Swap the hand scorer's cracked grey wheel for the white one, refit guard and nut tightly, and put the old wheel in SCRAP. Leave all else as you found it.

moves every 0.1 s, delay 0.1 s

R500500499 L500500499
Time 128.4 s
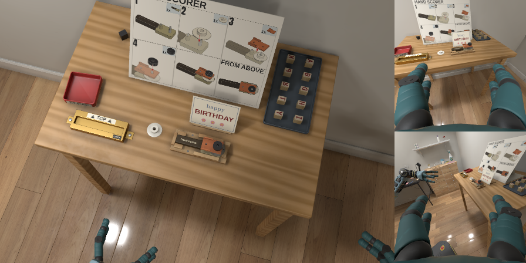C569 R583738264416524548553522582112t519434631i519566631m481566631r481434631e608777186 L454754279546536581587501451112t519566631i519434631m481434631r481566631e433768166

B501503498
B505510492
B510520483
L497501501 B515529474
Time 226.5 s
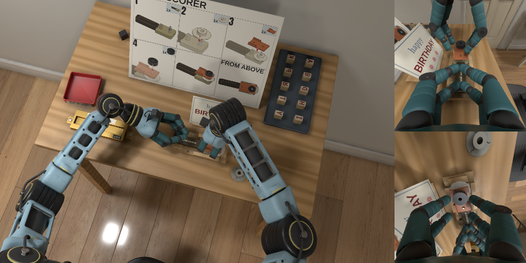C569 R507776349487599503475500403031t518476632i519524631m481523631r481476631e544729277 L485779355585547477474500404000t519505631i519492630m481493631r481506630e396762304

R501500488500419501500
R503500489501419500500
R505499490501419500500
R507500491501420500500
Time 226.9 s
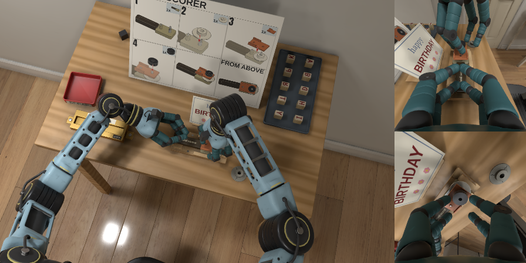C569 R507776345489599492559500419031t518476632i519524631m481523631r481476631e542726278 L485779355585547477474500404000t519505631i519492630m481493631r481506630e396762304

R509499493500420500500
R511500495500420500500
R511499497500419500500
R511499499500419500500
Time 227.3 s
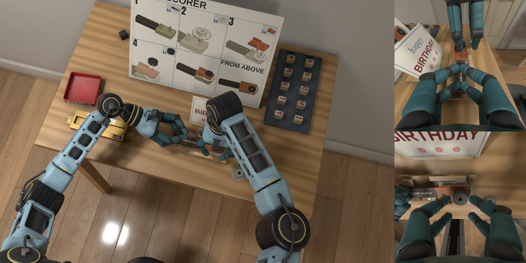C569 R510776343499599487600500494031t518476632i519524631m481523631r481476631e540723280 L485779355585547477474500404000t519505631i519492630m481493631r481506630e396762304

R511499502500419500500
R510499504500419500500
R509500506500420499500
R507500508500420499500e504499498
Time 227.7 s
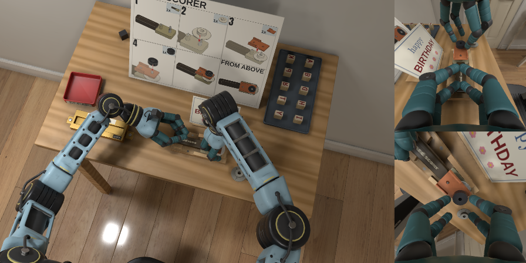C569 R514776345510599491568500573031t518476632i519524631m481523631r481476631e541721280 L485779355585547477474500404000t519505631i519492630m481493631r481506630e396762304

R504500509500420500500
R502500510500419500500
R501500508500432500500
R501501505500456500500
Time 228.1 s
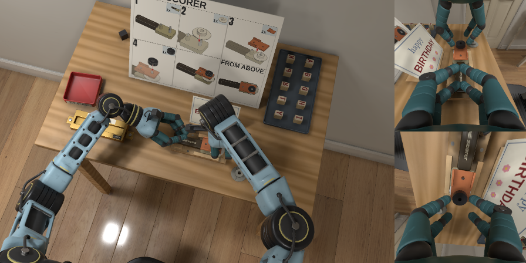C569 R515776348514599502489500599031t518476632i519524631m481523631r481476631e543721279 L485779355585547477474500404000t519505631i519492630m481493631r481506630e396762304

R500502502500478500500t500506499i500495500m500495500r500509500 Li500504499
hold
Rt500506500i500495500m500495500r500504501
R500500499t501500500i500498500m500495500r500504500
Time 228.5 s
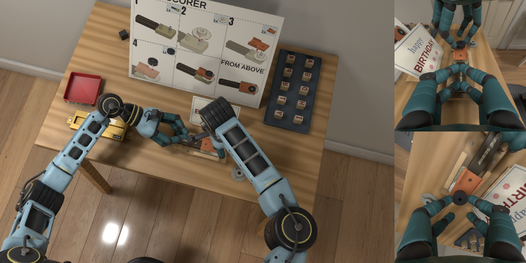C569 R515776349513599504471500596025t518480631i519520631m481520631r481483631e544720279 L485779355585547477474500404000t519505631i519492631m481493631r481506630e396762304

Rt500502499i500496499m500497499r500502499
Rt500507497i500489496m500490496r500510496
Rt500513495i500482493m500485493r500516493
Rt500513495i500480492m500484493r500516493
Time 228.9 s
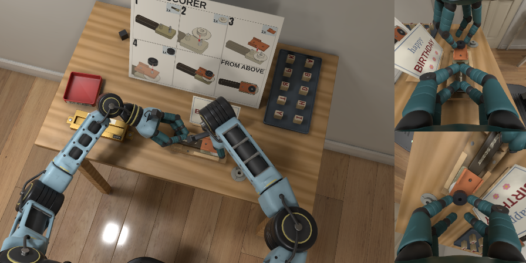C569 R515776349513599504470500596022t518481630i519519631m481510628r481491628e544721279 L485779355585547477474500404000t519505631i519492631m481493631r481506630e396762304

R500499497500514500500t500513495
R500499494500537500500t500513496m500493497r500507497
R500499491500559500500
R498499489500573500500
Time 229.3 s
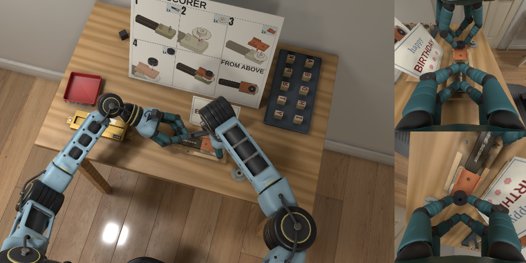C569 R515776348514599500500500600021t518481630i519519631m481507627r481495627e543721279 L485779355585547477474500404000t519505631i519492631m481493631r481506630e396762304

R496500489500578500500
R494499490500580500500
R492499491500581500500
R491499493500581500500
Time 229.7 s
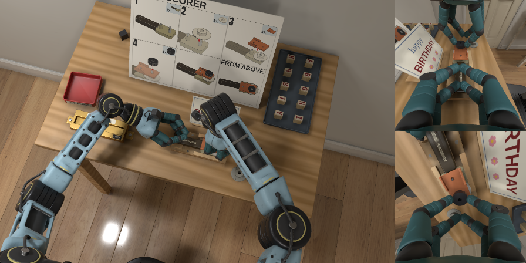C569 R514776344509599490575500566021t518481630i519519631m481507627r481495627e540722280 L485779355585547477474500404000t519505631i519492631m481493631r481506630e396762304

R490500495500581500500
R489500498500581500500
R489500500500581500500e500511499 Li500503498
R490499503500581500500
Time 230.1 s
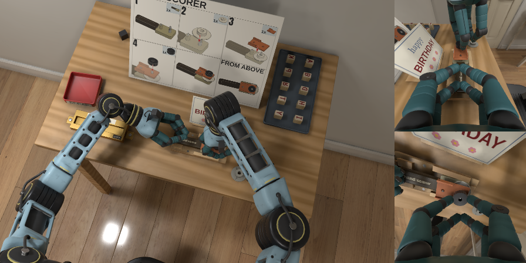C569 R510776343498599487599500483021t518481630i519519631m481507627r481495627e540724280 L485779355585547477474500404000t519505631i519492631m481493631r481506630e396762304

R491500505500580500500
R492500507500580501500 Li500503499
R494500508500580501500
R496500509500581501500
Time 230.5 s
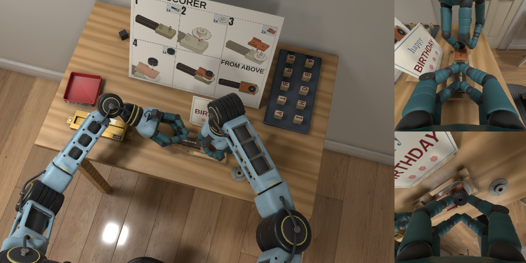C569 R507777345488599493550500414021t518482630i519519631m481507627r481495627e542727278 L485779355585547477474500404000t519505631i519492630m481493631r481506630e396762304

R499499510500581500500
R501499510500581500500
R503499510500581500500
R505500509500581501500e502509497
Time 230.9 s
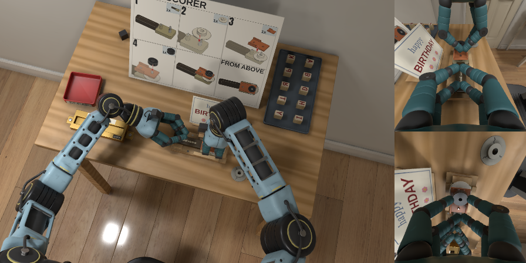C569 R507777349487599505465500406021t518482630i519519631m481507627r481495627e545730277 L485779355585547477474500404000t519505631i519492630m481493631r481506630e396762304

R507500507500580501500e500510497
R509500505500580500500
R510500503500581500500
R511499502500581500500
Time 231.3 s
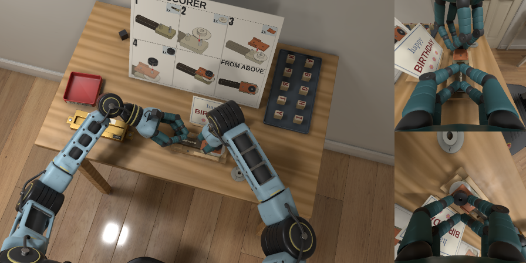C569 R509777352495599513406500467021t518482630i519519631m481507627r481495627e545732276 L485779355585547477474500404000t519505631i519492630m481493631r481506630e396762304

R511499499500581500500 Li500504499
R511500497500581500500
R509499496500568500500t500506498i500489496m500496498r500504498
R505497497501544500500t499500500i500499500m500501500r500500499
